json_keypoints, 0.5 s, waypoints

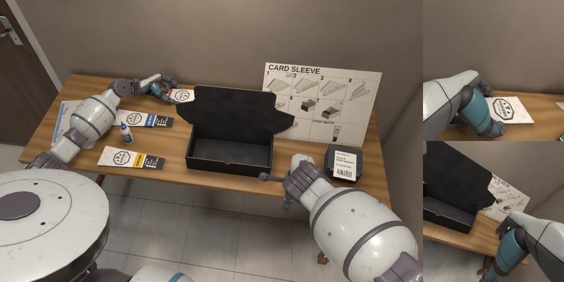R 592 -357 207, 0 0 -100, 100 0 0, 83, tips 21 -14 152, 22 125 154, 9 54 93. L 962 265 15, 16 -79 -59, -98 -19 -1, 46, tips 26 -12 153, 23 -103 155, 8 -54 92. Base. Camera 73 -336 1082, 53 25 -81, 39 -92 -3
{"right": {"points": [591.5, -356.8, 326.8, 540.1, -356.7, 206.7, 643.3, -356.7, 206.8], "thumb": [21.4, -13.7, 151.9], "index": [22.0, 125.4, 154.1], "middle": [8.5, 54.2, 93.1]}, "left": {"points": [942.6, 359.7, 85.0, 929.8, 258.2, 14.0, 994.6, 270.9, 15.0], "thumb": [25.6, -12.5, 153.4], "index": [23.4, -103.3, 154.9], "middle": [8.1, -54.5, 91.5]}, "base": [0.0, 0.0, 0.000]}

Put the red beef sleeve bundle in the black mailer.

{"right": {"points": [593.4, -356.4, 326.3, 541.8, -356.3, 206.3, 645.0, -356.3, 206.3], "thumb": [21.2, -13.5, 151.9], "index": [21.8, 129.5, 152.5], "middle": [8.3, 54.5, 92.6]}, "left": {"points": [941.4, 355.2, 98.8, 936.0, 255.6, 27.6, 983.9, 265.2, 27.4], "thumb": [22.6, -32.0, 151.4], "index": [23.3, -83.2, 152.8], "middle": [8.7, -54.2, 83.8]}, "base": [0.0, 0.1, 0.000]}
